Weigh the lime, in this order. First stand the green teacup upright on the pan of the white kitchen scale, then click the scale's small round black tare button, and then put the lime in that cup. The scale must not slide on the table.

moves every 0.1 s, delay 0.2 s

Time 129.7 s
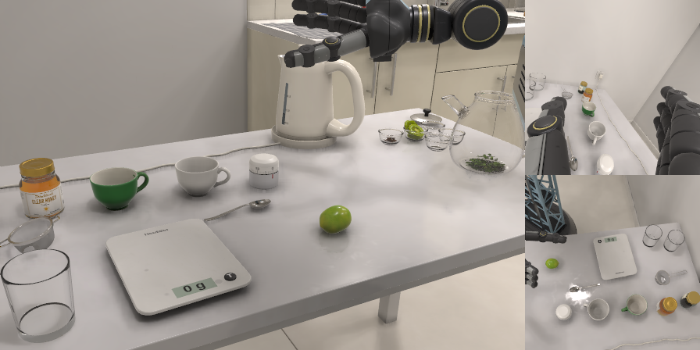C523 R516530472401507514510464593152t500408676i530590678m500590678r470590678e595409454

hold
Ri500503499r500503499
Ri500513494r500513494
Ri500520490r500520490
Ri500527483r500527483
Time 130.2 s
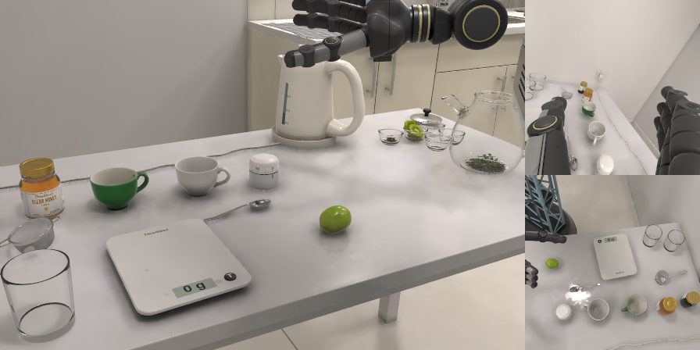C523 R516530472401507514510464593152t500408676i530595677m500590678r470595677e595409454

Ri500521485r500521485
Ri500513490r500513490
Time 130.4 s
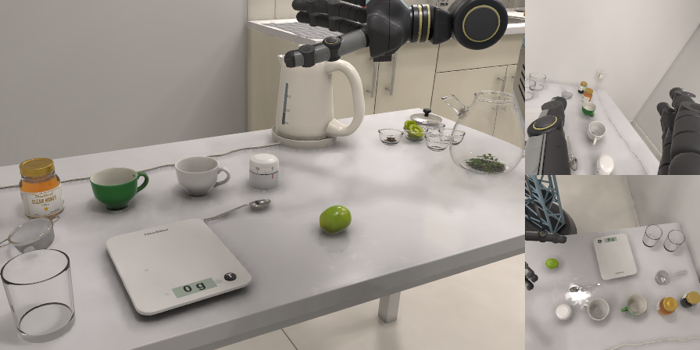C523 R516530472401507514510464593152t500407676i530611668m500590678r470611668e595409454

Ri500507494r500507494
hold
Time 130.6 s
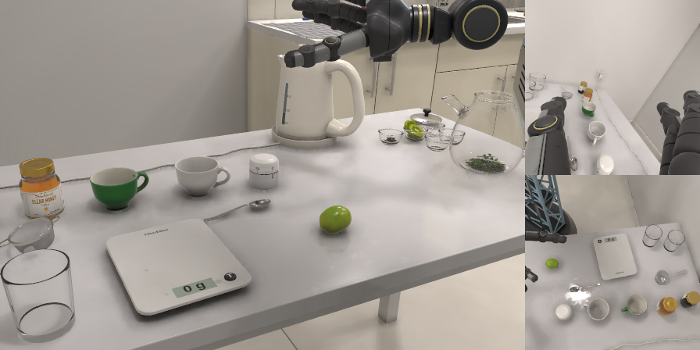C523 R516530472401507514510464593152t500407676i530622659m500590678r470622659e595409454

Ri500501499r500501499
R495503500500500499500t500504500m500497500
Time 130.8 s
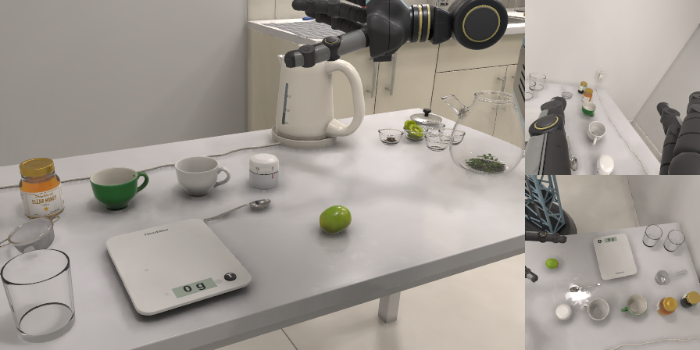C523 R516530472401507514510464593152t500407676i530624657m500590678r470624657e595409454

R486509500499500498500t500507500m500493500
R474516500497500496500t500510500m500490500
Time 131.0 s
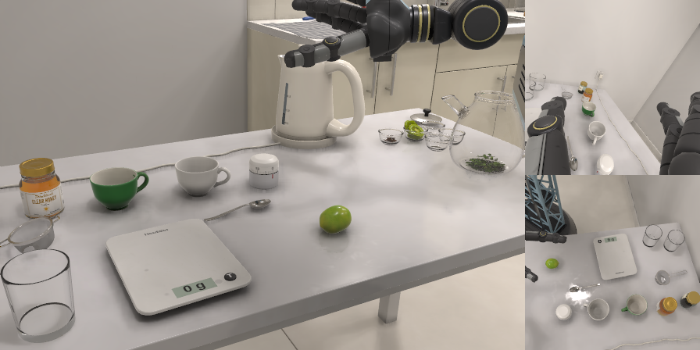C523 R515530472401508514510464593152t500408676i530625657m500589678r470625657e594409454

R465522501496499494500t500510499m500490499
R460525501495499492500t500505501m500497501
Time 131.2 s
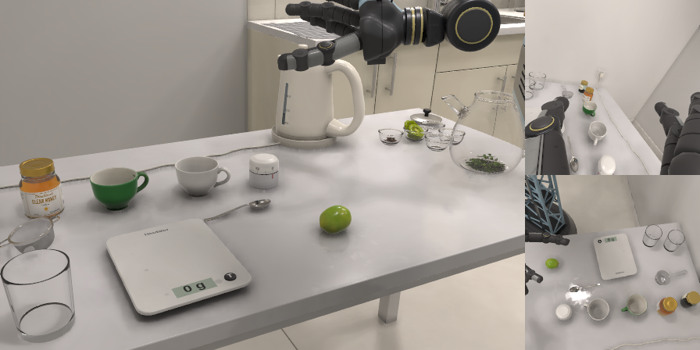C523 R510533472401510513509466593144t500415676i530625657m500582679r470625657e591411454

R457526501494500490500t500511503i500495504m500481504r500495504e472507492
R456527500493500489500t500498500i500500499m500498500r500499500e471505490
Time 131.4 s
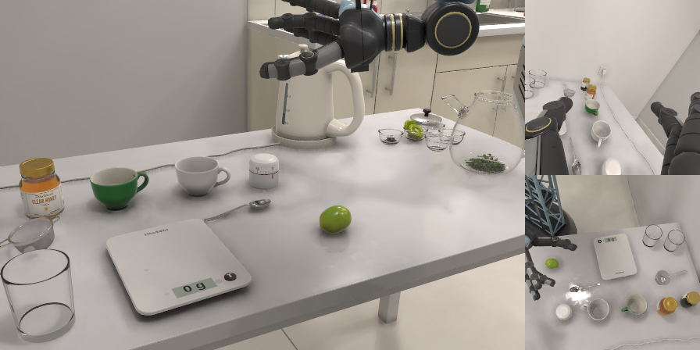C523 R501539472402516512506469595135t500420676i530625657m500578678r470625657e587413454

R455527500493499488500t500500498i500501499r500501499e473505490
R456527502493500487500t500500498m500506497
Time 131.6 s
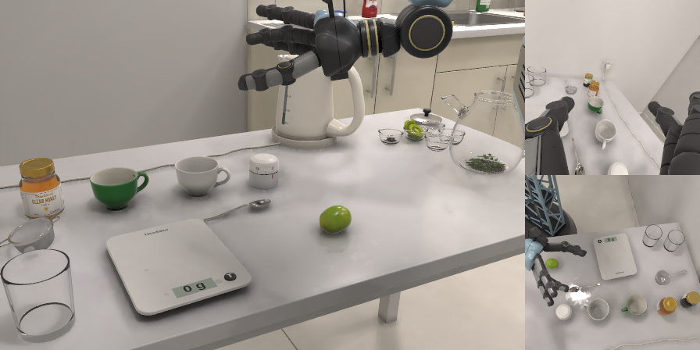C523 R492545472403524510504473596123t500423678i530622659m500569681r470622659e580415453

R456527501493500487500t500504500i500501500m500495500r500501500
R455527500492499487500t500516502i500495505m500475501r500495505
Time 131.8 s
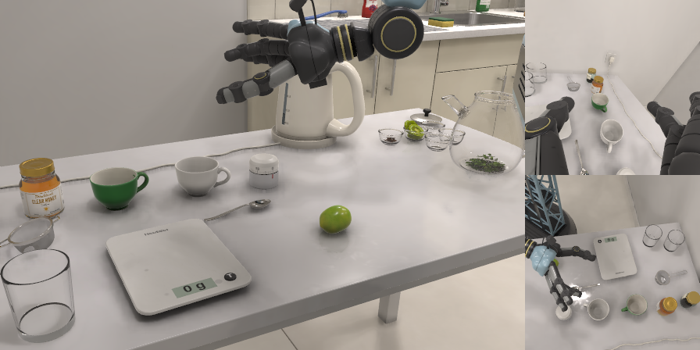C523 R482551472406532508501478598130t500421676i530625657m500574679r470624657e575417451

R455527501492499487500t500501500i500499500m500502500r500499500e477512494
R455527501493500487500t500497499r500501499e476514495
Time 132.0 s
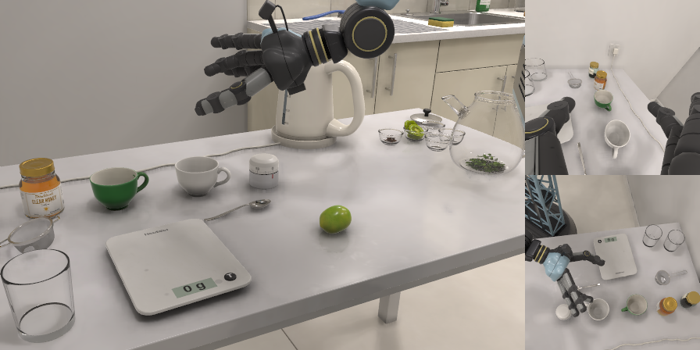C523 R473557472409541505498484599116t500426677i530624658m500565679r470624658e571419451

R456527501494500488500i500503497r500503497e477518498
R456527502494500489500r500505496e478522502
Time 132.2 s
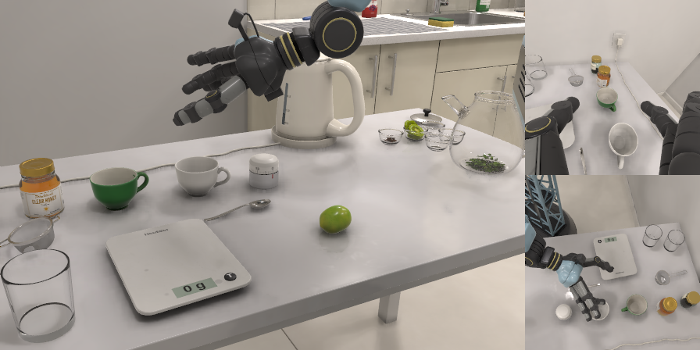C523 R463563472413549502497490599120t500426677i530620661m500570679r470621660e566423450

R456528501494499490500e479527505
R459529500496499492500r500502498
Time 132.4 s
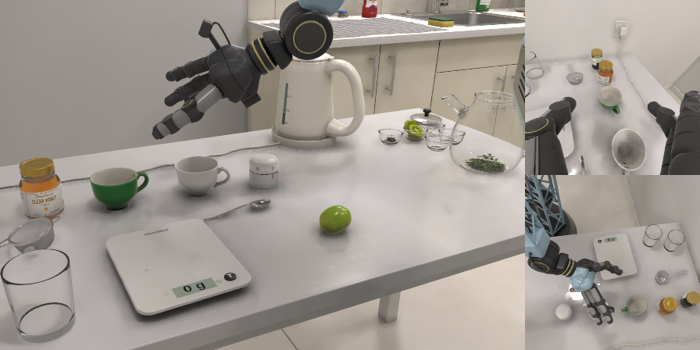C523 R454569472417556499496495600127t500424676i530621660m500574679r470622659e561428451

R464531500498500495500i500505496
R473528500499501497500
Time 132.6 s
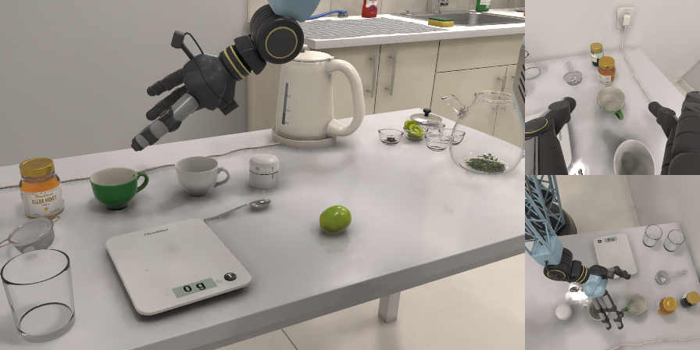C523 R445575472420560496494499600127t500424676i530621660m500575679r470625657e557435452

R483523500i500502498
R492515500
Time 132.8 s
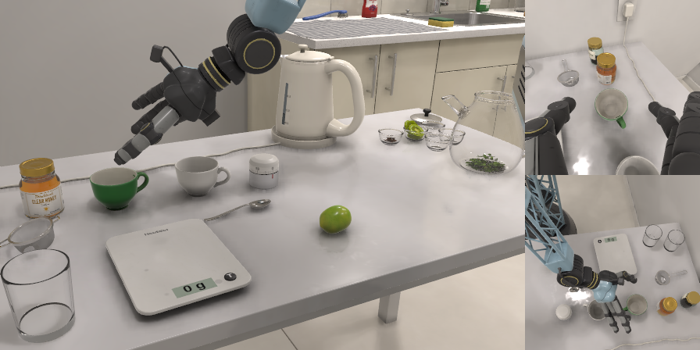C523 R438582472422562496495500600128t500424676i530624657m500575679r470624657e553441454

R496509500
R498504500
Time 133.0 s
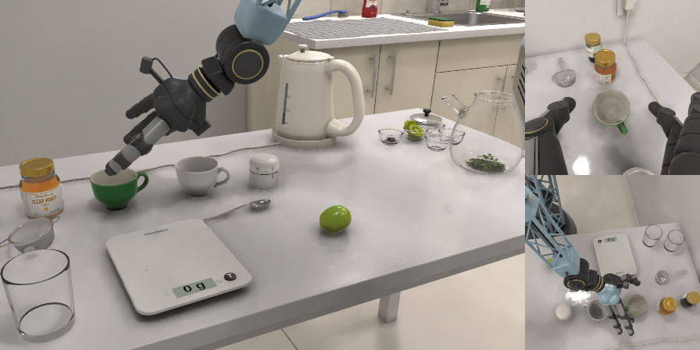C523 R436585472422563496495500600128t500424676i530625657m500575679r470624657e551445454

hold
hold
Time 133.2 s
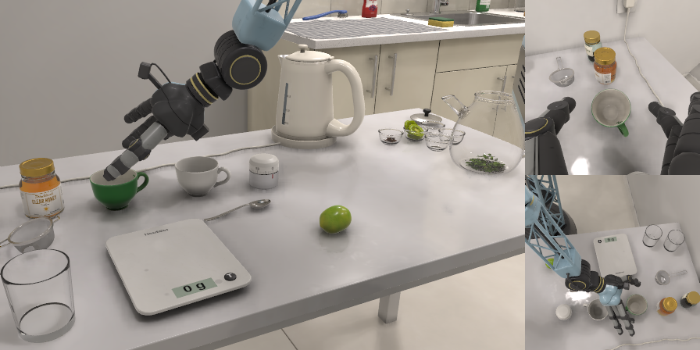C523 R436586472422563496495500600128t500423676i530624657m500575679r470624657e550446454

hold
R500501500m500501500
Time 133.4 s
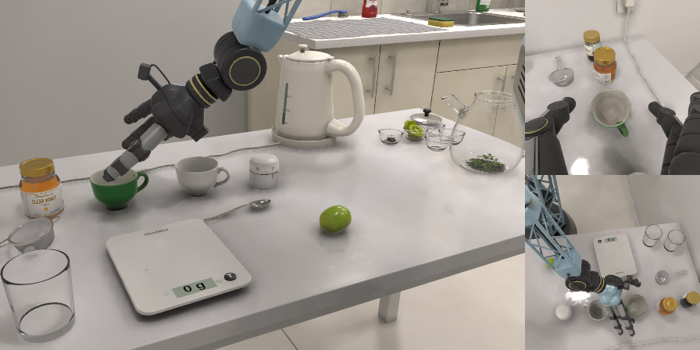C523 R436586472422563496495500600128t500423676i530624657m500575679r470624657e550446454

R497510499t500504500m500498500
R493520499t500507500m500494500e489519501
R492527499t500510500m500491500e487524501
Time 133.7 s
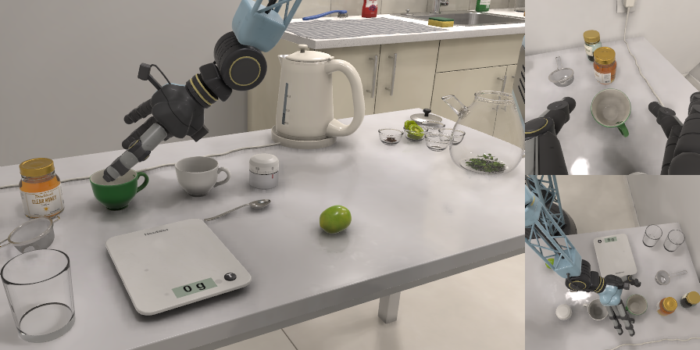C523 R436587472422562496495500600128t500424676i530624657m500575679r470624657e550447454

R493526500t500509500m500490500e488524501
R496520499t500507500m500490500e492518501
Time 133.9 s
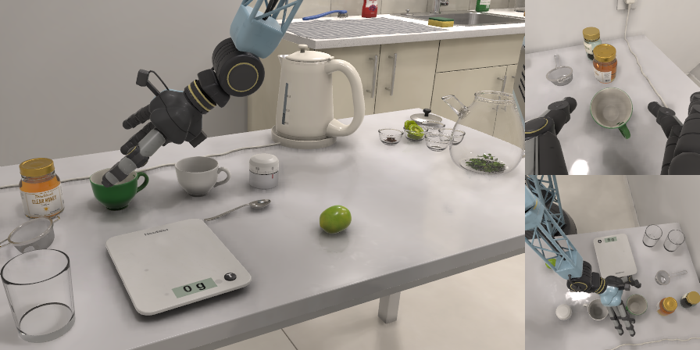C523 R434592472422563496495500600120t500428676i530624657m500571679r470624657e547452455

R497512499t500505500m500489500e494511500
Rt500505500m500489500e497504499
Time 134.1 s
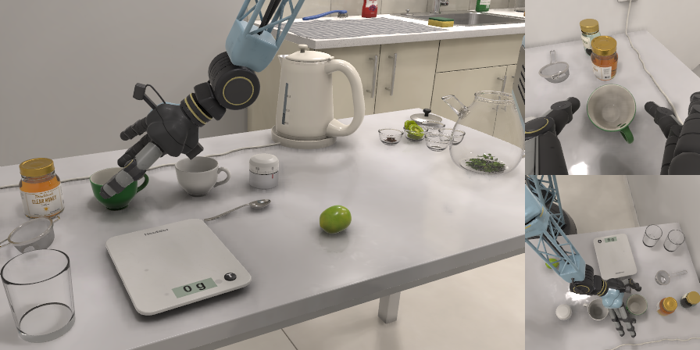C523 R433598472422563496495500600108t500433676i530624657m500565679r470624657e545457455

R500501500t500507500m500489500
Rt500508500m500489500
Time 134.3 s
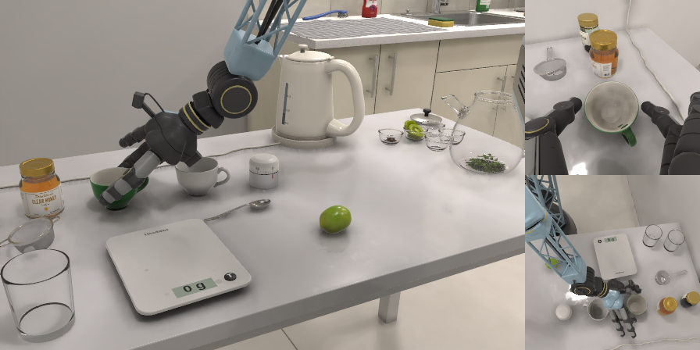C523 R432600472422563496495500600099t500436676i530624657m500558679r470624657e545458455

Rt500509500m500489500
Rt500508500m500489500
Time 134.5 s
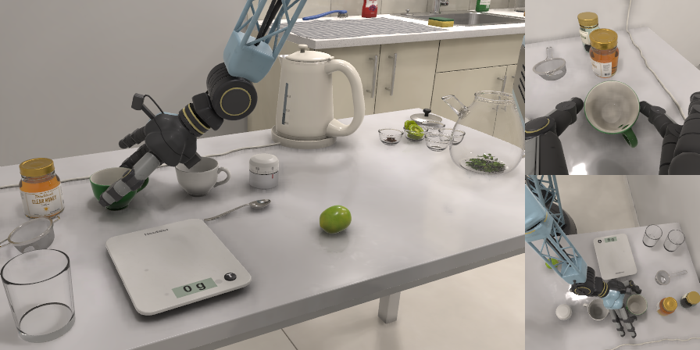C523 R432600472422563496495500600089t500439676i530624657m500551679r470624657e545458455

Rt500502500m500502500
Ri500498502m500492499r500498501
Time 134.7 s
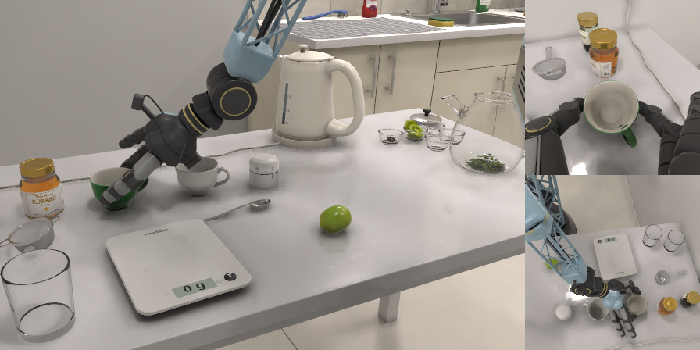C523 R432600472422563496495500600079t500444676i530624657m500546679r470624657e545458455

Rt500507500i500493506m500483497r500493506
Rt500512499m500475495r500492506
Rt500513499i500492506m500478495r500492506
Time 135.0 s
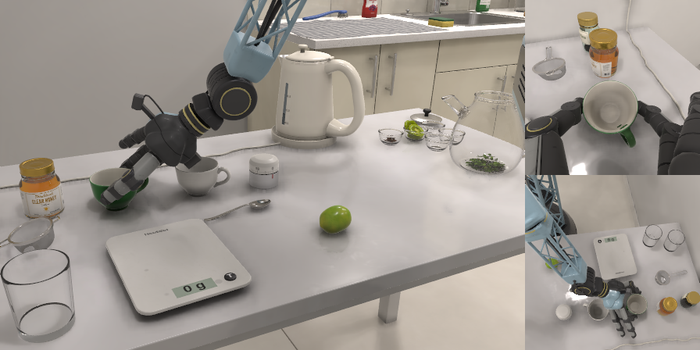C523 R432600472422563496495500600078t500444676i530624658m500545679r470623659e545458455

R500498500t500517499i500492506m500476495r500492506
R500490500i500492506r500492505
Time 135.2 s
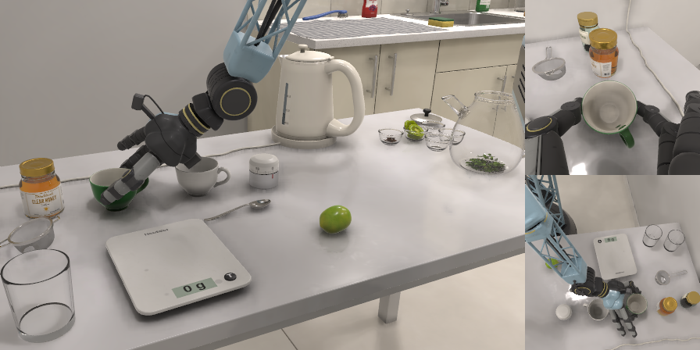C523 R432600472422563496495500600076t500444676i530618663m500543678r470617663e545458455

R501479499i500492505r500492505
R505467494i500492505r500492505e507470492
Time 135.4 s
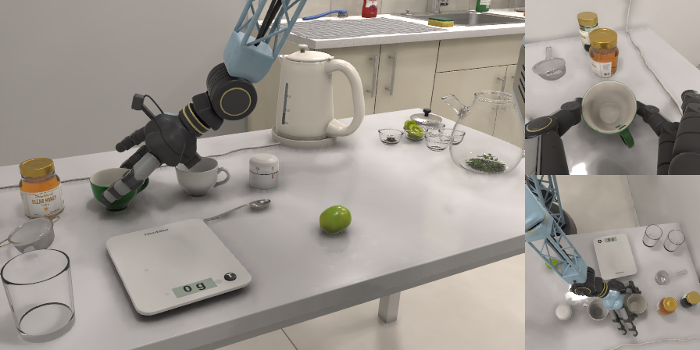C523 R432600472422563496495500600076t500444676i530613666m500543678r470613666e545457455

R510461485500501500500i500492505r500492505e507459484
R518468472500503500500i500492504r500492505e501458475
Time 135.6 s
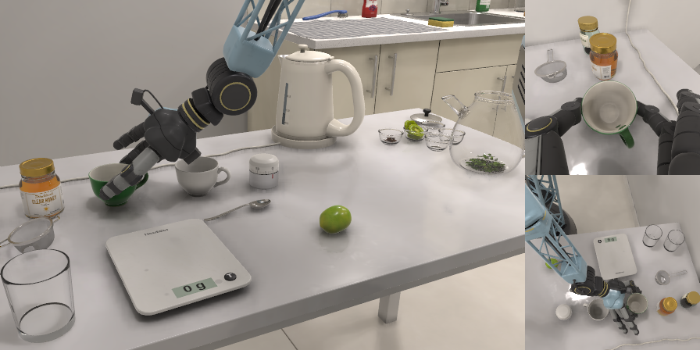C523 R432594472422562497496500600076t500444676i530608670m500543678r470608669e546451454

R527481462500505500500r500491504e494462467
R531492456500506500500e488469462
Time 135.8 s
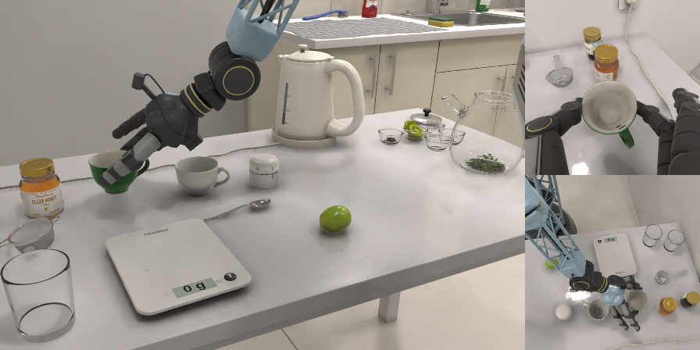C523 R435586468422562497497500600076t500444676i530604672m500543678r470603672e547442449

R531497454500506500500i500495502r500496502e485475461
R532499454500506500500e485479462
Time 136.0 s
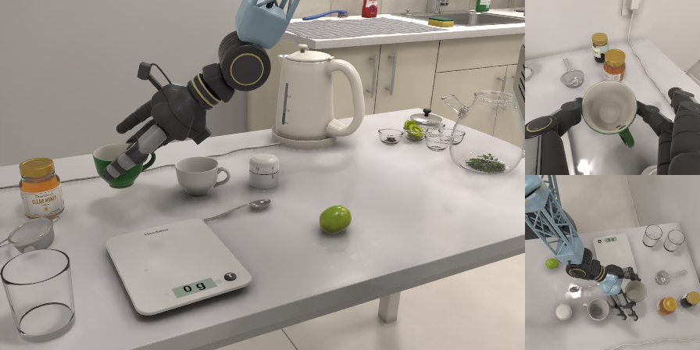C523 R441583459422562500501500600076t500444676i530599674m500543678r470597675e545435441

R532499455500506499500e487482463
R532499454500506499500e488485464
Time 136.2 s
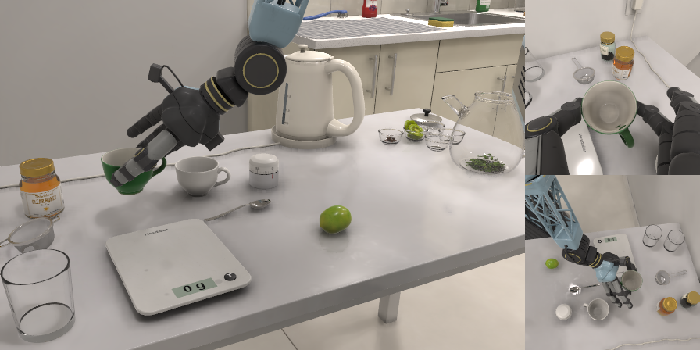C523 R447583450422562504505500600076t500444676i530597675m500543678r470595676e542431433

R531500454500506500500e488489467
R528509459500504500500e485500474
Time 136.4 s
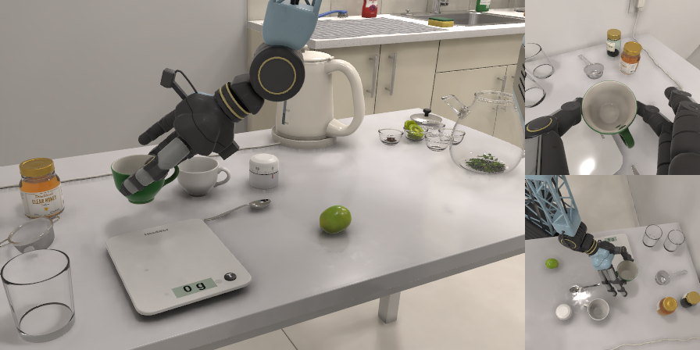C523 R454583440422562507509500600076t500444676i530595676m500543678r470595676e539427425

R524520465500503500500e481513483
R515524478e482520493
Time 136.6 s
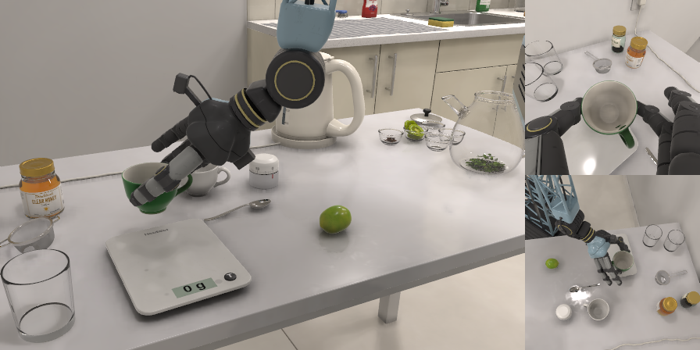C523 R461583431422562510513500599075t500444676i530595676m500543678r470595676e537426419

R507521490
R502515498
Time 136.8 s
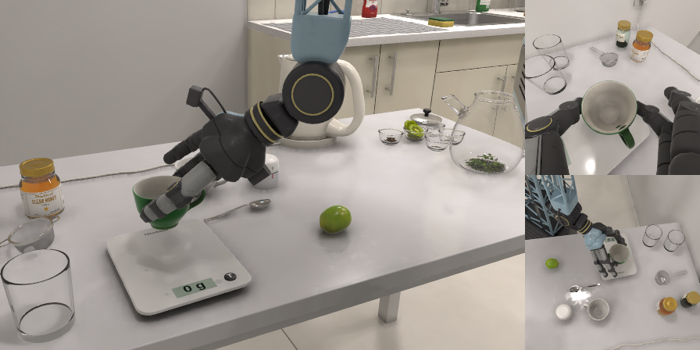C523 R466588424423562512515500599075t500444676i530595676m500543678r470595676e532431417

R500509500
R500504499
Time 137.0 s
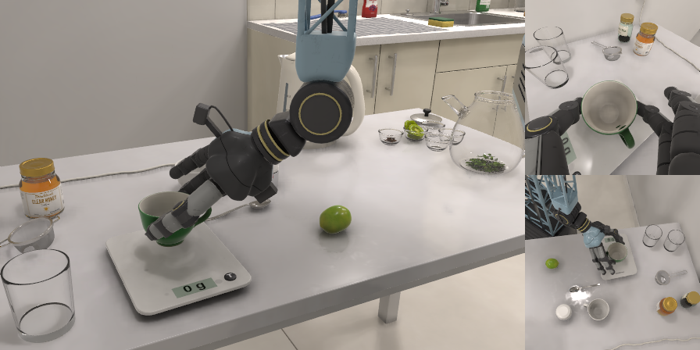C523 R466592423423562512515500599075t500444676i530595676m500543678r470595676e531434418

hold
hold
